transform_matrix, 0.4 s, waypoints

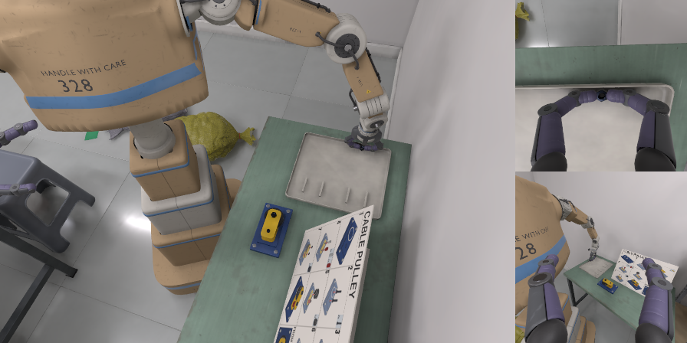R 301 -115 522, -13 99 -7, 99 13 0, 126, tips 0 -74 146, 0 74 147. L 103 671 2, -18 10 -98, 48 87 0, 12, tips 0 15 129, 0 -13 130. Base. Camera 735 254 993, -54 4 -84, 20 98 -8
right matrix: -0.011 0.992 -0.128 0.301 0.070 0.128 0.989 -0.115 0.998 0.002 -0.070 0.522; gripper: 0.126; thumb: 0.000 -0.074 0.146; index: 0.000 0.074 0.147
left matrix: -0.856 0.485 -0.181 0.103 0.474 0.875 0.099 0.671 0.207 -0.001 -0.978 0.002; gripper: 0.012; thumb: 0.000 0.015 0.129; index: 0.000 -0.013 0.130
base: 0.000 0.000 0.000

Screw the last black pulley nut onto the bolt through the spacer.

right matrix: -0.011 0.992 -0.128 0.301 0.069 0.128 0.989 -0.115 0.998 0.002 -0.070 0.522
left matrix: -0.856 0.485 -0.182 0.103 0.474 0.875 0.099 0.670 0.207 -0.001 -0.978 0.005; gripper: 0.000; thumb: 0.000 0.012 0.128; index: 0.000 -0.005 0.127
